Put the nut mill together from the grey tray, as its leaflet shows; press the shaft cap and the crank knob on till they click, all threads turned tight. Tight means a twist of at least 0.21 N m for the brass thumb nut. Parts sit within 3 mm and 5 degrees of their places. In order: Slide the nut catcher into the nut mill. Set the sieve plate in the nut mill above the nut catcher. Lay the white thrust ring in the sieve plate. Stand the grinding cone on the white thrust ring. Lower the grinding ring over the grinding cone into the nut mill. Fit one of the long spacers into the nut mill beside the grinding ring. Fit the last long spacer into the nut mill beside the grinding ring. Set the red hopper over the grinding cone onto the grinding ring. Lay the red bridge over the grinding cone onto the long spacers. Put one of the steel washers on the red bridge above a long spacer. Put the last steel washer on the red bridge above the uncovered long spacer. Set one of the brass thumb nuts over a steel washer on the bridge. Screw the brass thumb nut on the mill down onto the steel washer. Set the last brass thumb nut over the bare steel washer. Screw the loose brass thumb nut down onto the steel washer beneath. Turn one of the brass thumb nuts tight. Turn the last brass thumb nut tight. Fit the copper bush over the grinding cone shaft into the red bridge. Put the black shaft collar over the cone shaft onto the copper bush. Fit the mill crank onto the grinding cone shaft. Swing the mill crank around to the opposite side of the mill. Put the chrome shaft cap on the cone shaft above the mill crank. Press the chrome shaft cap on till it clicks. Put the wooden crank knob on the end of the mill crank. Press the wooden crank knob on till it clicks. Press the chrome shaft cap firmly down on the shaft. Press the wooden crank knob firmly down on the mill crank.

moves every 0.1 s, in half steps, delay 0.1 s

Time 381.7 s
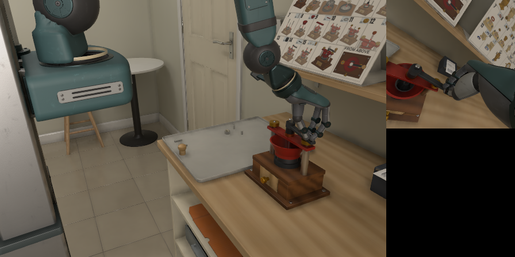C524 R566584418507600501599493508000t515541623i523550625m506552624e506451410

hold
hold
hold
hold
Rt501500500i499500500m501500500
Rt500496501i501506501m501505501
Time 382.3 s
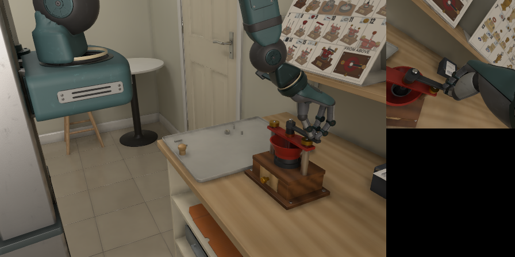C524 R568584419507600501599493508000t515541623i524550625m506552625e506451410

Rt500491501i501512501m500510501
Rt500490501i500512500m500510500
Ri500511500m500508500
Ri500508499
R501500497i499507500m500503500
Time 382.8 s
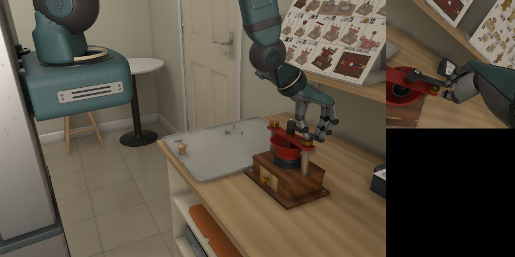C524 R567584419507600501599493509017t515531624i524562625m506565626e506451410

hold
Rm500500499
hold
Rm500498500
hold
Ri499503501m500498500
R502482495m500498500
